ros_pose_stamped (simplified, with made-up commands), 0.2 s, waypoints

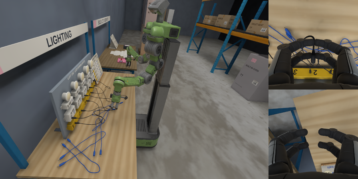R 271 -484 919, 0 0 -100, 18 98 0, 22, tips 18 -19 131, 18 19 131, -18 19 131, -18 -20 131. L 366 429 920, 13 0 -99, 0 100 0, 0, tips 18 8 131, 18 -5 131, -18 -10 130, -18 12 130. Base. Camera 277 1243 1636, -6 -84 -54, -100 1 10
right_pose: {position: {x: 0.2713, y: -0.4843, z: 0.9189}, orientation: {x: 0.090, y: 0.996, z: 0.001, w: 0.001}}
right_gripper: {position: 0.0224}
right_thumb: {thumb_x: 0.0184, thumb_y: -0.0192, thumb_z: 0.1308}
right_index: {index_x: 0.0184, index_y: 0.0192, index_z: 0.1307}
right_middle: {middle_x: -0.0184, middle_y: 0.0189, middle_z: 0.1309}
right_ring: {ring_x: -0.0184, ring_y: -0.0196, ring_z: 0.1307}
left_pose: {position: {x: 0.3659, y: 0.4293, z: 0.9198}, orientation: {x: 0.000, y: 0.998, z: 0.001, w: 0.066}}
left_gripper: {position: 0.0000}
left_thumb: {thumb_x: 0.0184, thumb_y: 0.0075, thumb_z: 0.1313}
left_index: {index_x: 0.0184, index_y: -0.0049, index_z: 0.1311}
left_middle: {middle_x: -0.0184, middle_y: -0.0103, middle_z: 0.1298}
left_ring: {ring_x: -0.0184, ring_y: 0.0117, ring_z: 0.1297}
base: {forward: 0.0000, left: 0.0000, turn_left: 0.000}

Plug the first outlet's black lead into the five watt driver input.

right_pose: {position: {x: 0.2710, y: -0.4844, z: 0.9189}, orientation: {x: 0.090, y: 0.996, z: 0.001, w: 0.001}}
right_gripper: {position: 0.0223}
right_thumb: {thumb_x: 0.0184, thumb_y: -0.0195, thumb_z: 0.1306}
right_index: {index_x: 0.0184, index_y: 0.0194, index_z: 0.1307}
right_middle: {middle_x: -0.0184, middle_y: 0.0195, middle_z: 0.1308}
right_ring: {ring_x: -0.0184, ring_y: -0.0195, ring_z: 0.1309}
left_pose: {position: {x: 0.3656, y: 0.4292, z: 0.9200}, orientation: {x: 0.000, y: 0.998, z: 0.001, w: 0.066}}
left_thumb: {thumb_x: 0.0184, thumb_y: -0.0084, thumb_z: 0.1193}
left_index: {index_x: 0.0184, index_y: 0.0180, index_z: 0.1131}
left_middle: {middle_x: -0.0184, middle_y: 0.0115, middle_z: 0.1148}
left_ring: {ring_x: -0.0184, ring_y: -0.0102, ring_z: 0.1152}
base: {forward: 0.0080, left: 0.0036, turn_left: 0.000}
